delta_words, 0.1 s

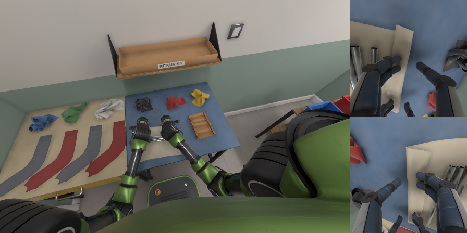R -63 789 416, -8 94 33, 21 34 -92, 30, tips 0 -24 146, 12 24 147, -12 24 146. L -203 788 402, -8 94 33, -21 -34 92, 30, tips 0 24 146, 12 -23 147, -12 -23 147. Base. Camera 1604, 0 85 53, 100 0 0

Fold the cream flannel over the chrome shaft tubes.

R left 4 away 17 tipaway 0 close 1t500500500i500500500m500500501 L left 3 down 1 away 14 tipaway 0 close 1t500500500i500500500m500500500 B500500500
